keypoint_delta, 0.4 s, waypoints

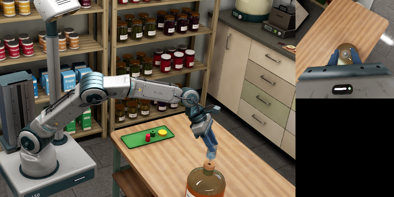R 312 954 1313, 52 84 -19, -36 1 -93, 37. Base. Camera 2107, 3 50 87, 100 -6 0

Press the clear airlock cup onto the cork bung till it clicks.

R499523499497500491505499511 B500500500
